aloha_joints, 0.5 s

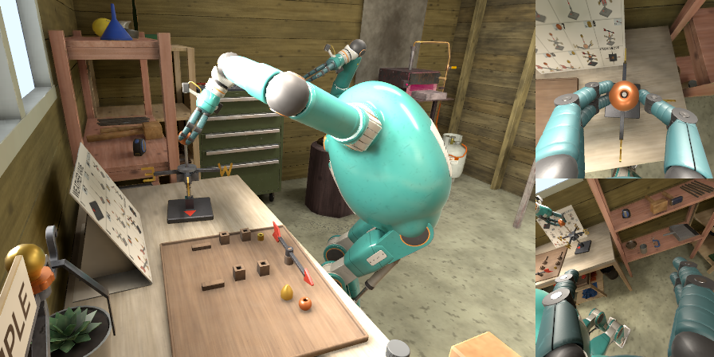R joints 57 74 72 139 -55 112 -38, 285 -295 361, 70 51 -50, 48 -85 -21, 126, tips 0 -75 146, 12 74 147, -12 74 147. L joints -33 122 82 112 -99 87 -12, 532 366 248, 49 29 -82, 50 -87 0, 33, tips 0 26 145, 12 -23 147, -12 -26 147. Torso joints 349. Base. Camera 20 1261 525, 26 -89 -37, -96 -29 2
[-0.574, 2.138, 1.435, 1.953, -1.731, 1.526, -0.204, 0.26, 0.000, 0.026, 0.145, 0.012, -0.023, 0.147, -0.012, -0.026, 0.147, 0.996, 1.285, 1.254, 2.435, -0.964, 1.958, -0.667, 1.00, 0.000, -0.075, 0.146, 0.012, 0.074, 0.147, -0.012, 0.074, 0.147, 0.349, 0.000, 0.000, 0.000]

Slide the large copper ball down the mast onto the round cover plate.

[-0.638, 2.130, 1.339, 2.034, -1.830, 1.406, -0.098, 0.14, 0.000, 0.009, 0.139, 0.012, -0.010, 0.143, -0.012, -0.013, 0.143, 0.996, 1.285, 1.255, 2.435, -0.963, 1.958, -0.667, 1.00, 0.000, -0.075, 0.146, 0.012, 0.074, 0.147, -0.012, 0.074, 0.147, 0.349, 0.000, 0.000, 0.000]
